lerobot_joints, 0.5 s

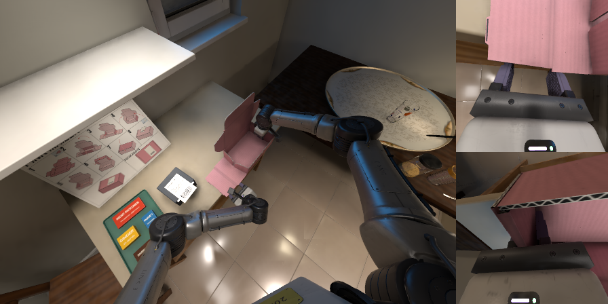R joints 70 43 -98 69 76 -65 4, 599 -378 803, 6 -11 -99, -46 88 -13, 16. L joints 44 -9 -106 81 1 -102 130, 383 -131 753, 74 20 -64, 40 -90 18, 60. Torso joints 359. Base. Head -22 61. Camera 221 -25 1490, 44 -18 -88, -37 -93 0
{"right_j1.pos": 70.5, "right_j2.pos": 43.4, "right_j3.pos": -98.3, "right_j4.pos": 69.4, "right_j5.pos": 75.6, "right_j6.pos": -65.1, "right_j7.pos": 4.3, "right_grip.pos": 17, "left_j1.pos": 44.4, "left_j2.pos": -8.7, "left_j3.pos": -106.1, "left_j4.pos": 80.9, "left_j5.pos": 0.8, "left_j6.pos": -101.7, "left_j7.pos": 129.7, "left_grip.pos": 64, "t1.pos": 359.1, "forward.pos": 0.0, "left.pos": 0.0, "turn_left.pos": 0.0, "pan.pos": -21.9, "tilt.pos": 61.4}

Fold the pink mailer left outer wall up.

{"right_j1.pos": 69.9, "right_j2.pos": 43.0, "right_j3.pos": -98.8, "right_j4.pos": 69.4, "right_j5.pos": 74.6, "right_j6.pos": -64.5, "right_j7.pos": 5.6, "right_grip.pos": 15, "left_j1.pos": 47.4, "left_j2.pos": -5.0, "left_j3.pos": -103.7, "left_j4.pos": 91.2, "left_j5.pos": -1.2, "left_j6.pos": -99.8, "left_j7.pos": 131.0, "left_grip.pos": 64, "t1.pos": 358.2, "forward.pos": 0.0, "left.pos": 0.0, "turn_left.pos": 0.0, "pan.pos": -21.9, "tilt.pos": 61.4}
